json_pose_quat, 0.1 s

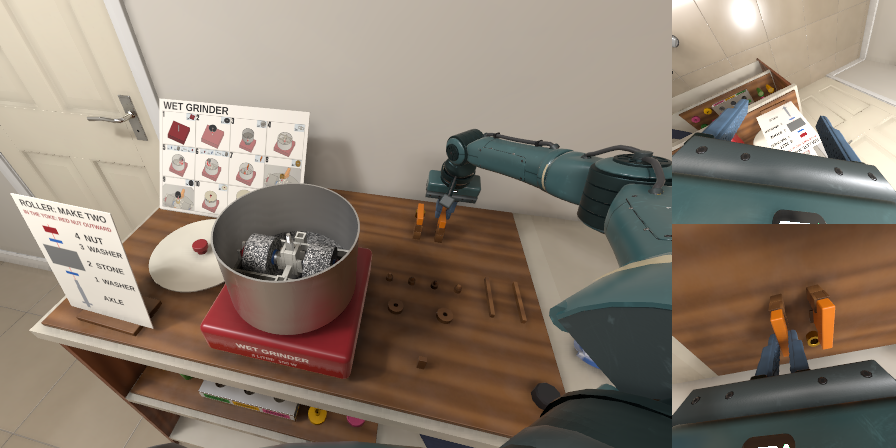R 534 -562 920, 16 -13 -98, 64 77 0, 13. L 408 342 1216, 43 11 -90, 85 30 44, 96. Base. Camera 104 -38 1431, 67 -34 -66, -46 -89 0
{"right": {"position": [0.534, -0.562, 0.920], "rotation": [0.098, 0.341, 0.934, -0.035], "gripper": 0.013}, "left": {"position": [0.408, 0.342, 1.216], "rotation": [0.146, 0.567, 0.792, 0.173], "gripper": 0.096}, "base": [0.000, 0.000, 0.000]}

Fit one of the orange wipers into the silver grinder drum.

{"right": {"position": [0.534, -0.562, 0.923], "gripper": 0.000}}
